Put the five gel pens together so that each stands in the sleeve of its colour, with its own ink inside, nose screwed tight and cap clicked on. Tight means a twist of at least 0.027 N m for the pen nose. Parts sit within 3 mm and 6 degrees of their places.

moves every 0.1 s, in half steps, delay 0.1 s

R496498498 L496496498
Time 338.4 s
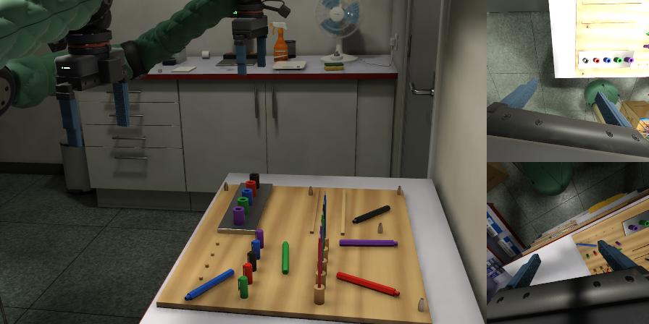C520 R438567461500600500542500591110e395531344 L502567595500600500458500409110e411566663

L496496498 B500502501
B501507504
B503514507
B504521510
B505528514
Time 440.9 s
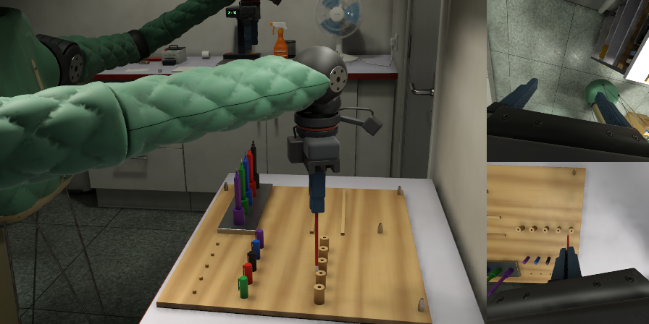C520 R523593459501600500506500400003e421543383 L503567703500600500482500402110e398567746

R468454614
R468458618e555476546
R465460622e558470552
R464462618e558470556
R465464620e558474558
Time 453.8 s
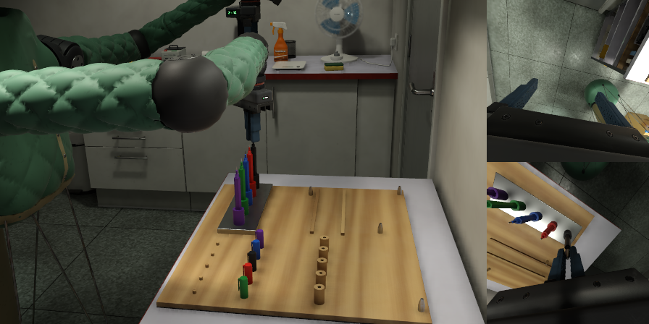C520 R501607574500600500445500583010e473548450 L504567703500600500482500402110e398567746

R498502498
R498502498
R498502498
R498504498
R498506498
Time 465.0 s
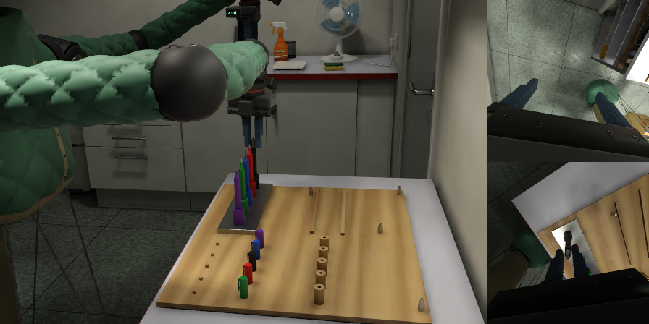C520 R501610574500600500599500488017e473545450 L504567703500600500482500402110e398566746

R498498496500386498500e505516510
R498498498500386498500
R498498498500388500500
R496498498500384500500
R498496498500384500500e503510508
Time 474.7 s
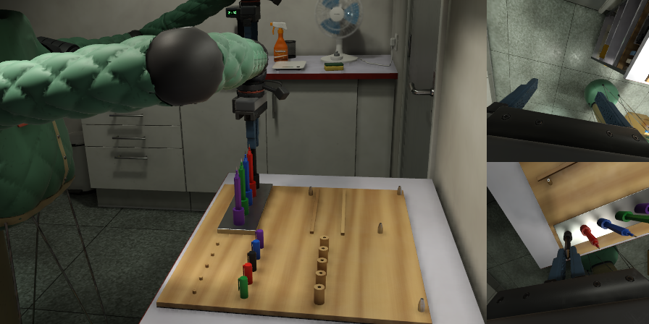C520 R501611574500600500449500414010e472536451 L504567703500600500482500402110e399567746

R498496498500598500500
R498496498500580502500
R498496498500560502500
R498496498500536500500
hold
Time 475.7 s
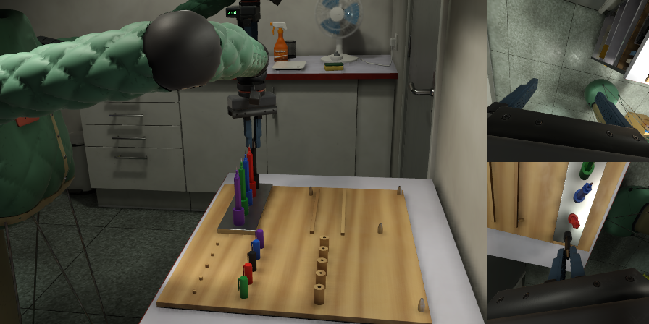C520 R501611574500600500406500466010e471533452 L504567703500600500482500402110e399567746

hold
hold
hold
hold
R496470498500494500500
R498442498500482500500
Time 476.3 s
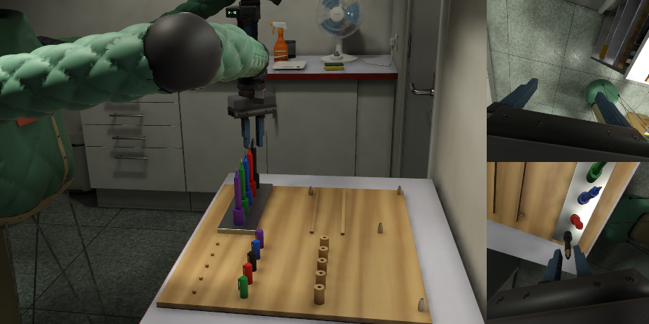C520 R501610574499600500408499460023e471532452 L504567703500600500482500402110e399567746

R506434497500450498500
R512448495500416500500
R525472493500396500500
R537496490500392500500
R541512488500390500500e511538509
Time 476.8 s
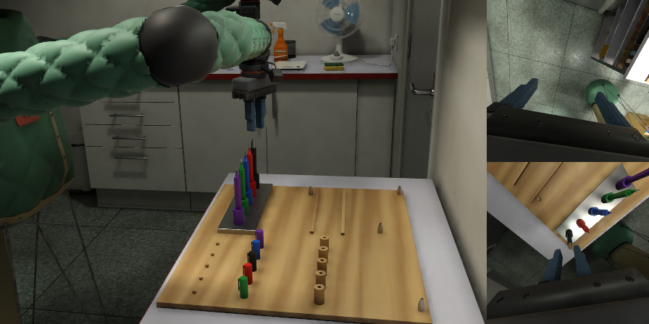C520 R505599573500600500449500414023e471533451 L504567703500600500482500402110e399567746

R541520488500390500500e511538511
R539520490502392500500e511540511
R537524490502392500500
R539524488500390498500
R537526488500392498500
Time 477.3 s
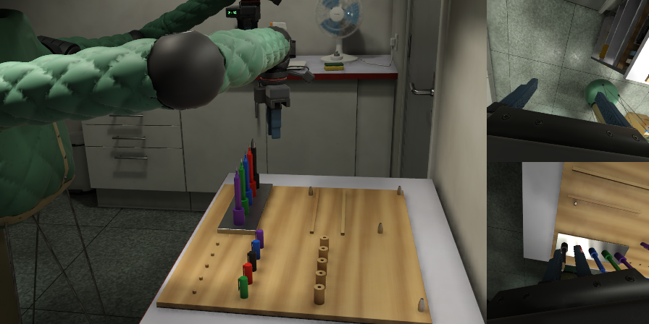C520 R517606570499600500551500414023e473542451 L504567703500600500482500402110e399567746

R537526490500392498500
R535528490502392500500
R535528490502394500500
R535530490500392500500e508530517
R533530490500390498500e508526519
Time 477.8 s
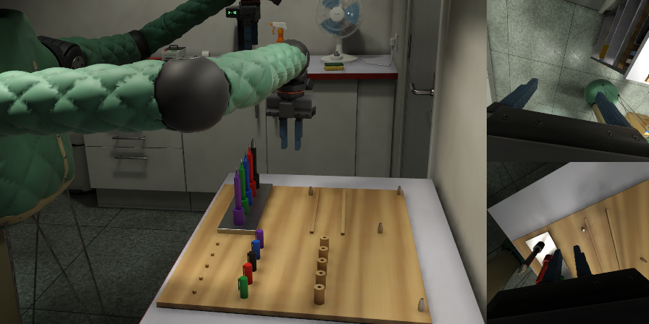C520 R526613568499600500598501482023e474550452 L504567703500600500482500402110e399567746

R531530491500390498500
R529534491500392498500
R525536491500396500500
R521536492502400500500
R513534495502410500500
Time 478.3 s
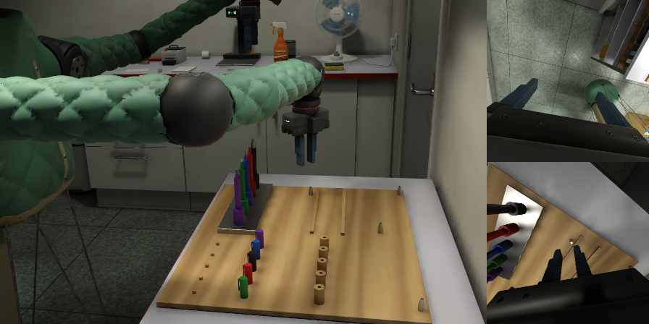C520 R534622566500600500572500570023e475557453 L504567703500600500482500402110e399567746

R506532497500420500500
R502526500500436498500
R498522500500454498500
R498520498500474500500
R498516498500488500500
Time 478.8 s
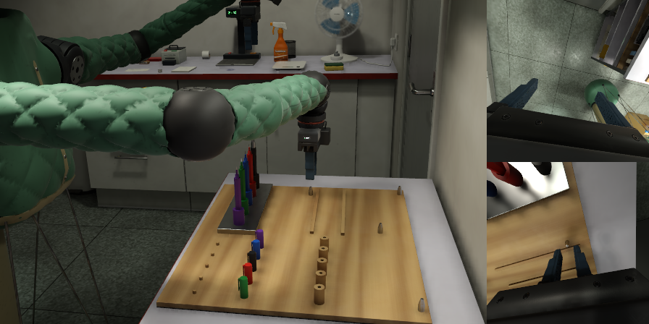C520 R535630565500600500522500598023e475561454 L504567703500600500482500402110e398567746

R498512498
R498506498
R498502498
hold
hold
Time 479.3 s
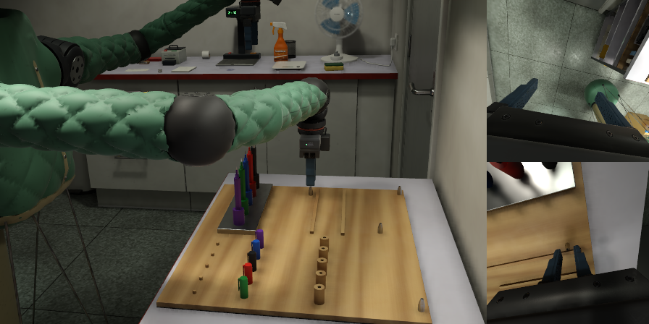C520 R535633565500600500519500598023e475563454 L504567703500600500482500402110e398567746

hold
R498510498
R498524496
R496532496
R498526498
R498516498
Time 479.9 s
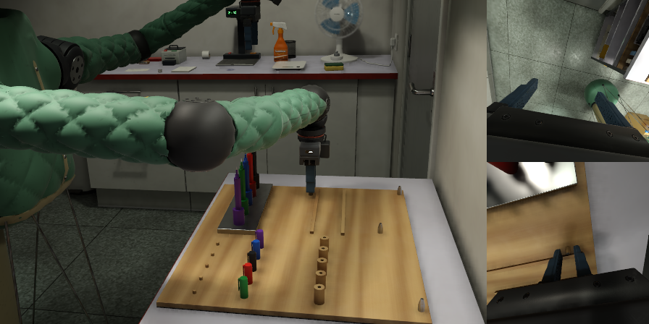C520 R535639565500600500519500598023e475566454 L504567703500600500482500402110e399567746

R498508498
hold
hold
R498496498500500500477
hold
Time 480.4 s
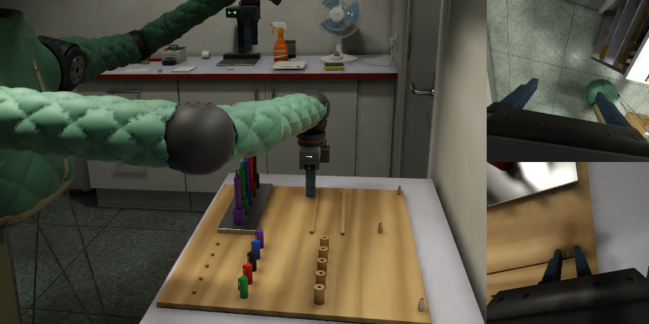C520 R535640565500600500519500598023e475566454 L504567703500600500482500402110e398567746

hold
hold
R498498498
R498500498
R498504498
hold
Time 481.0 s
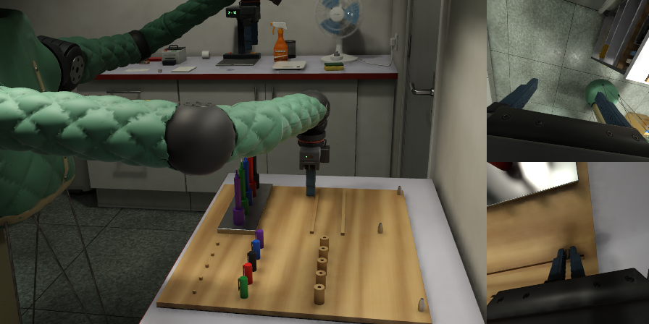C520 R535640565500600500519500598010e475567454 L504567703500600500482500402110e399567746

hold
hold
R496472498500494500500
R492440499500486500500
R474406497500474500500
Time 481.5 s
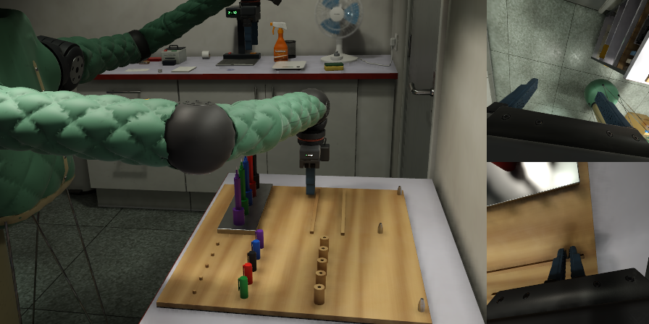C520 R535635565500600500515500599010e475564454 L504567703500600500482500402110e399567746

R449394493500464500500e494446483
R430390489500458500500e491444477
R418396487500456500500e489450475
R412402487500456502500e487456473
R412410487500456502500e488462477
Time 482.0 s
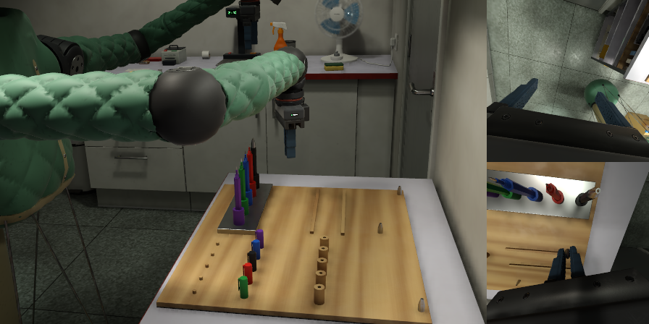C520 R516608563501600500476500597010e471549445 L503567703500600500482500402110e398567746

R414416489500460502500e488464479
R416432489500462502500
R426460490500468502500
R443490490500474502500
R465516496500482500500
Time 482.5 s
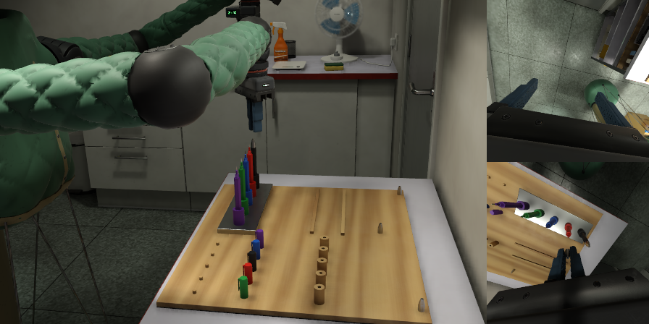C520 R500597561500600500451500587010e468543438 L503567703500600500482500402110e399567746

R486528498500488500500
R496528498
R498518498
R496508498
hold
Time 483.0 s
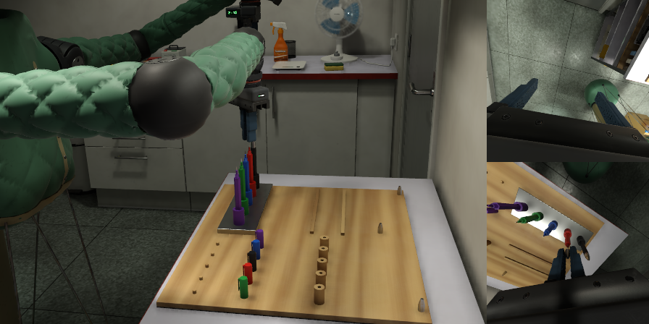C520 R498603561500600500446500584010e468546438 L504567703500600500482500402110e399567746

hold
R498498498
hold
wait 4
R500506498
R500514498
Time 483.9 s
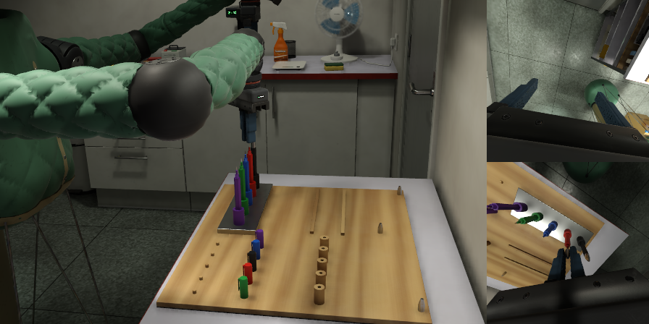C520 R498603561500600500446500584010e468547438 L504567703500600500482500402110e399567746

R500520498
R498516498
R498512498
R498506498
R498504498
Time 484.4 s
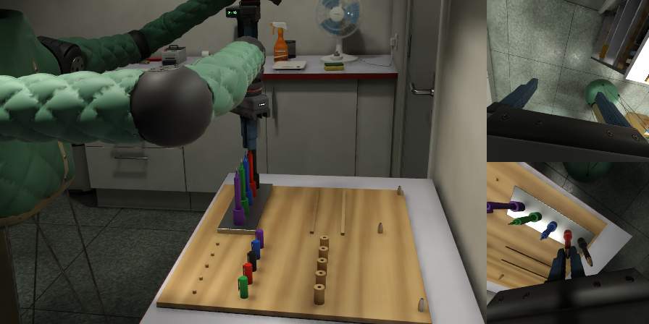C520 R498608561500600500446500584010e468549438 L504567703500600500482500402110e399567746

R498502498
R498502498
R498504498
R498506498
R498508498
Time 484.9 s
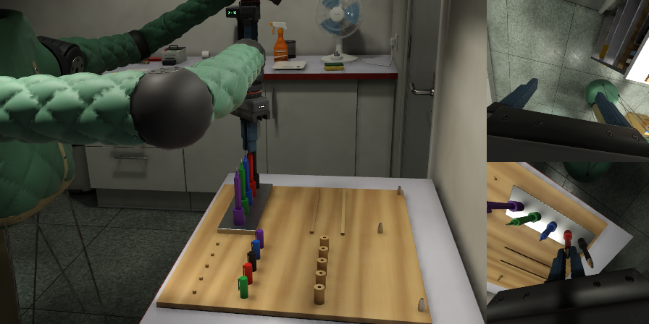C520 R498609561500600500446500584010e468550438 L504567703500600500482500402110e399567746

hold
R498502498
hold
R496500498
R496500498500506500500
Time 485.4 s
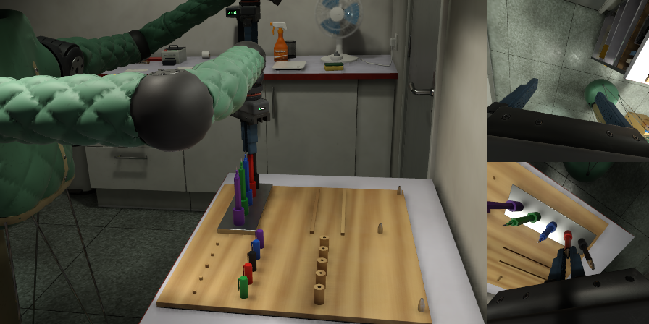C520 R498610561500600500446500584010e468551438 L504567703500600500482500402110e399567746

R498500498500544500500e505498512
R498500498500588500500
R498500498500610500500
R496500498500614500500e503496508
R498500498500614500500
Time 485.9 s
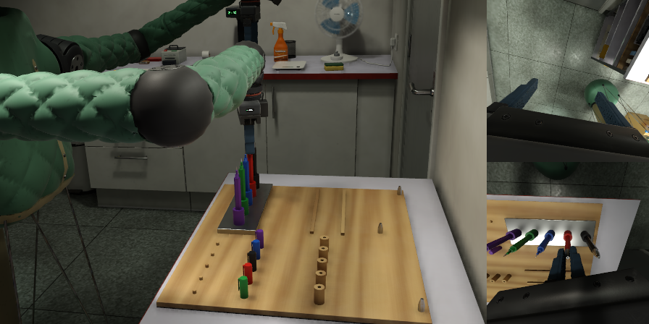C520 R498610561500600500513500599010e468548438 L504567703500600500482500402110e398567746

R498500498500618500500
R498500498500618500500e503492508
R496500498502614500500
R496500498502614500500
R498500498500616500500
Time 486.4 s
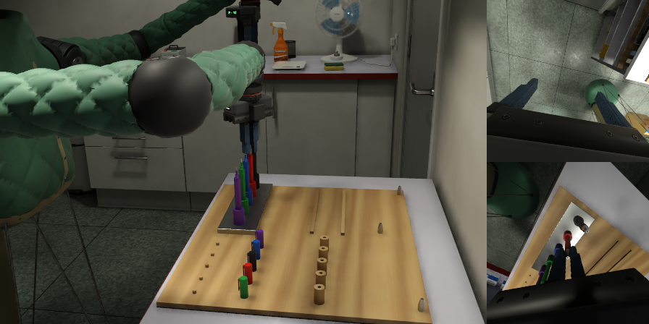C520 R498610561500600500592500540010e468546438 L504567703500600500482500402110e399567746

R498500498500614500500e505494513
R498500498500614500500
R496500498500616500500
R496500498500616500500e503490512
R498500498500618500500
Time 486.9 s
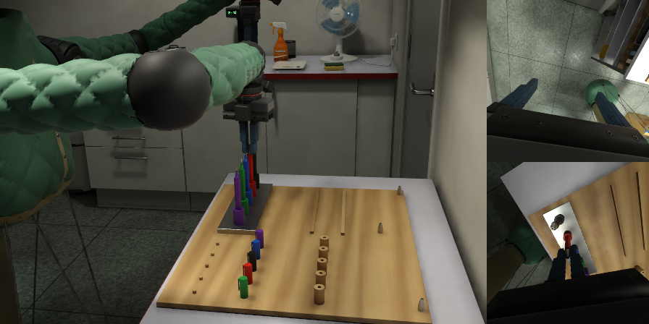C520 R498610561500600500582500443010e468542438 L504567703500600500482500402110e399567746

R498500498500616500500
R498500498500616500500
R498500500500614500500e503486512
R498500500500616500500
R498500498500614500500
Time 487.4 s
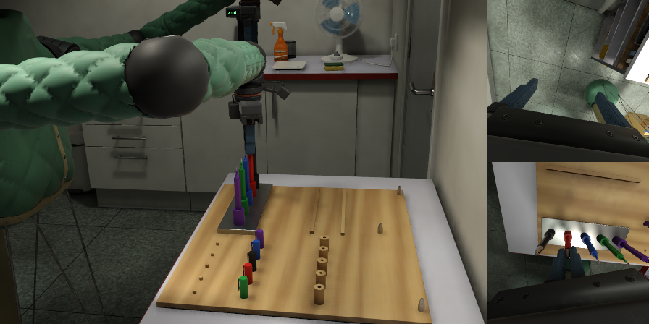C520 R498610561500600500495500400010e467538439 L504567703500600500482500402110e399567746

R496500498500614500500
R498500498500614500500
R498500498498616500500
R498500498498612500510e504482516
R498500498500578500507
